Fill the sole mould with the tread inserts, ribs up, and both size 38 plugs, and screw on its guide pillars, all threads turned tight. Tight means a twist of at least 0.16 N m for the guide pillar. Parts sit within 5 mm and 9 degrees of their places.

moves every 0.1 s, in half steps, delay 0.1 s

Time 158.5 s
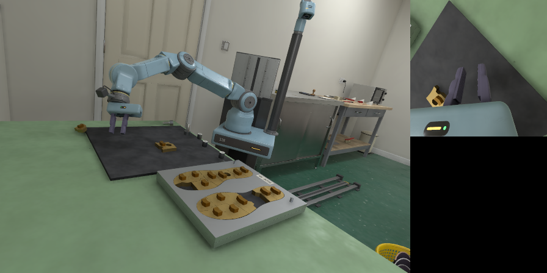C518 R435570427507582443400509501024e476513523

R410502570498528496500
R410504570498528496500
R410504568500526496500e483528526
R412506568500526496500
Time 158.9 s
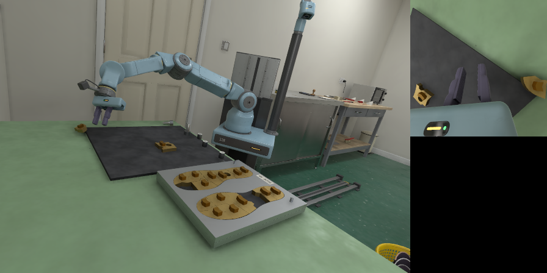C518 R415570442497582442403512522024e471515530

R410508572498526496500
R422510564498524498500
R445512545500518500500
R467508527500510500500
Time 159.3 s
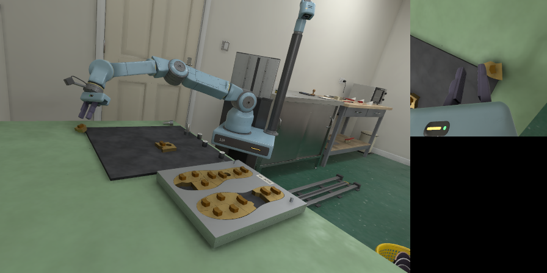C518 R397572457489581443409515539024e468523533

R486504510
hold
hold
hold
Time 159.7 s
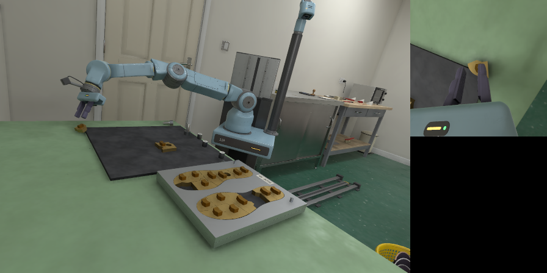C518 R392573460487581443411516543024e467526533

R502518500
R502534498
R500536498502502500500
R502526498
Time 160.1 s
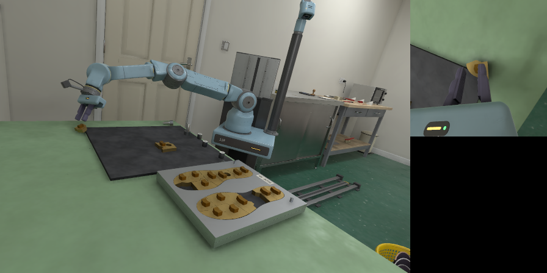C518 R392576460487581443411515543024e467527533

R502516500
R500510500
R500504500
hold
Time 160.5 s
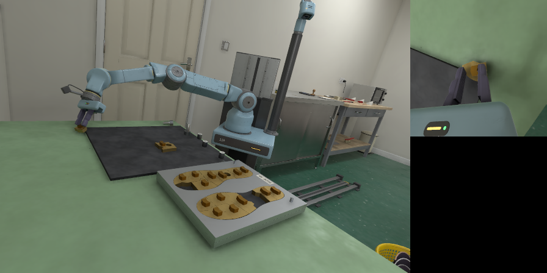C518 R393580460486582444411515544024e467529533

hold
R500500500500498500476
hold
hold
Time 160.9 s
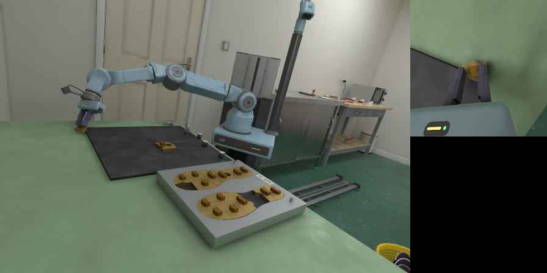C518 R393581460486582444411515543024e467529533

hold
hold
hold
hold
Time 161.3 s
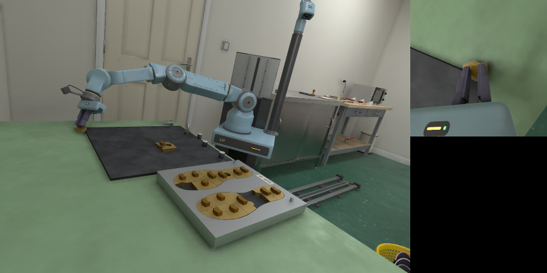C518 R393581460487582444411515543014e467529533

hold
R500488500
R504476498500500502500
R522472495498498504500
R540476491496494506500e499442548
R550478487494492508500e501442548
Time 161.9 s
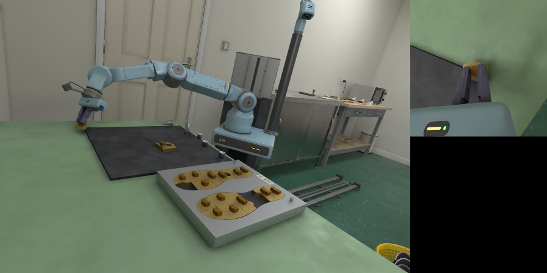C518 R395577459486581444411514543014e467524536

R564484484492490508500
R579490482492490510500
R587496480490488512500
R593498478490486510500
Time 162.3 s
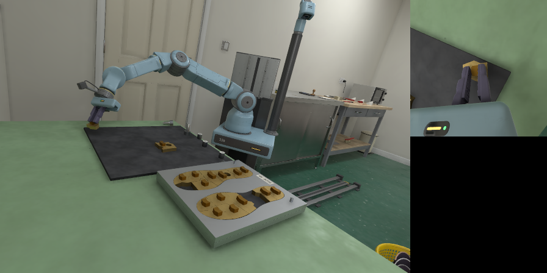C518 R408574456484577438407510536014e468511545

R595500477490486510500
R595500477490488512500
R593504478490488510500
R593508478488488510500
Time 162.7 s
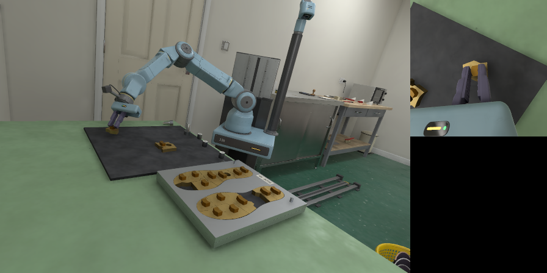C518 R426574452484571432404505528014e471501550

R577512482490490508500
R554514487494492504500
R528510495496496502500
hold
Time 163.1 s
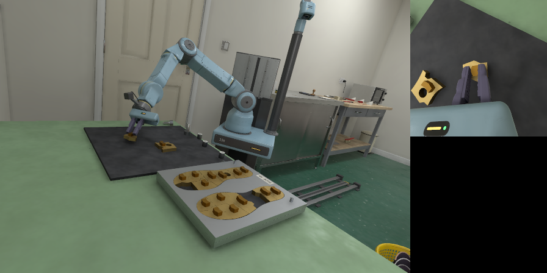C518 R445577448486565425402500519014e474497549

R502500500
hold
hold
R500502500
R500506500
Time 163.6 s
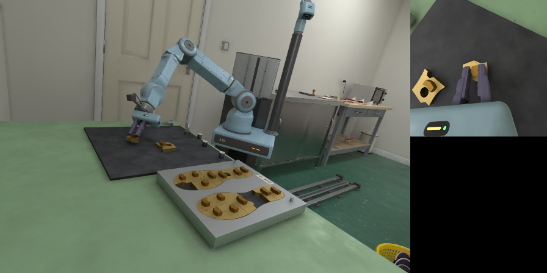C518 R446577447486564425402500519014e473497549

R500508500
R500508500
R500506500
R500506500
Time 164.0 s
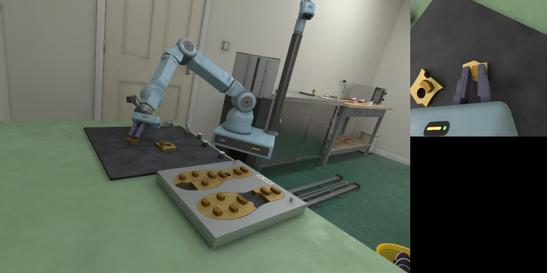C518 R446579447486564425402500519014e473498549

R500504500
R500502500
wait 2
R500502500500500500510
R500502500500500500507
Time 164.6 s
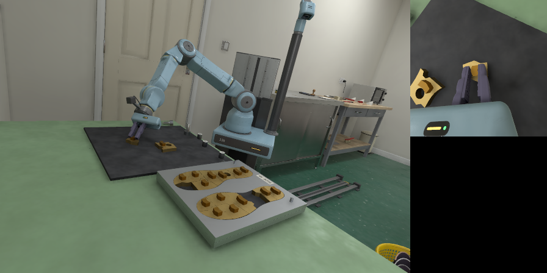C518 R446580447486564425402500519014e473499548

hold
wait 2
R498500500
R496496500
R496482500
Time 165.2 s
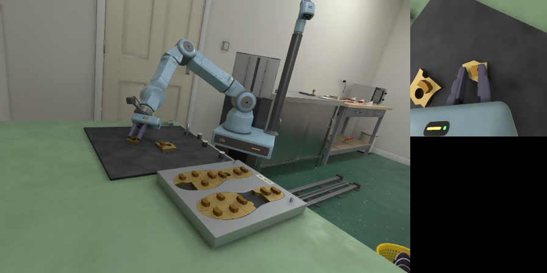C518 R446580447486564425402500519021e473499548

R498470502506496502500
R496462508522484509500
R494464512536474513506
R496472514542468513500
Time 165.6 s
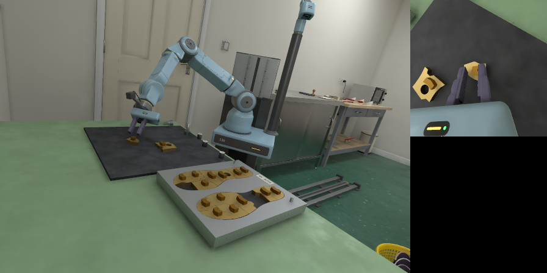C518 R445574448488569429401496513021e475494548

R498484516542464509500e511494478
R500490518538460507500e501508480
R502494516534456505500
R508496512532452501500
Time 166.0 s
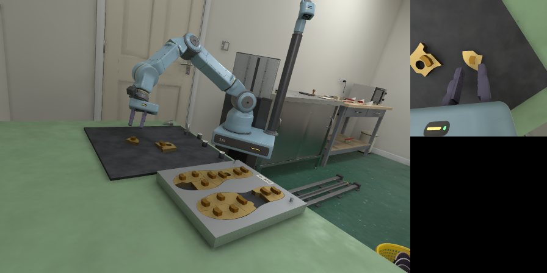C518 R444570452498587450402488484027e478492544

R508498508528450497500
R508498506522448495500
R508500500518446492500
R508504494512446490500
